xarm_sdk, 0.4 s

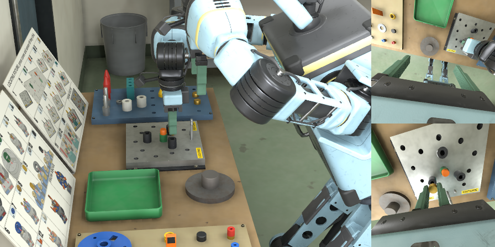R 453 -4 67, -1 0 -100, 0 -100 0, 20. L 401 163 281, 0 0 -100, 0 -100 0, 110. Base. Camera 541 1476 855, -7 -88 -46, -100 9 0
right.set_servo_cartesian([452.9, -4.4, 66.6, -180.0, 0.4, 0.1])
right.set_gripper_position(158)
left.set_servo_cartesian([400.7, 163.5, 280.7, 180.0, 0.0, 0.1])
left.set_gripper_position(850)
base.move(0.0, 0.0, 0.0)

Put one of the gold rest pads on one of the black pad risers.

right.set_servo_cartesian([454.0, -2.8, 63.6, -179.8, 0.2, 0.1])
right.set_gripper_position(2)
left.set_servo_cartesian([400.6, 162.9, 280.7, 180.0, 0.0, 0.1])
base.move(-0.1, 0.1, 0.0)
